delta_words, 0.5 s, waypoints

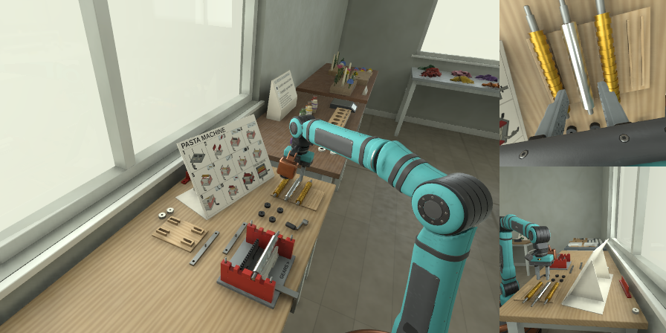R 226 648 988, 0 100 0, 89 0 -45, 40. Base. Camera 740, 3 53 85, 100 -6 0

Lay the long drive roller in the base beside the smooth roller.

R right 3 down 28 away 10 tipaway 0 B500500500
